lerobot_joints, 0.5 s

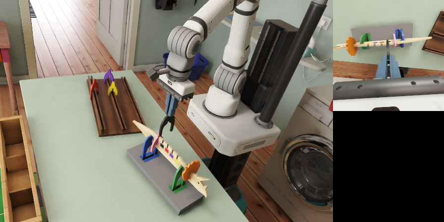R joints -25 9 106 0 66 14, 468 194 274, -1 0 -100, 20 -98 0, 5. Torso joints 440. Camera 876 767 770, -46 -67 -58, -87 46 16
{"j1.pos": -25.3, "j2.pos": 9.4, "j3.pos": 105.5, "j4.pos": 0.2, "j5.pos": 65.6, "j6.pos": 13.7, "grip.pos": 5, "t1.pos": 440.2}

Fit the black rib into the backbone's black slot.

{"j1.pos": -25.3, "j2.pos": 13.6, "j3.pos": 111.8, "j4.pos": 0.2, "j5.pos": 55.1, "j6.pos": 13.6, "grip.pos": 0, "t1.pos": 440.2}
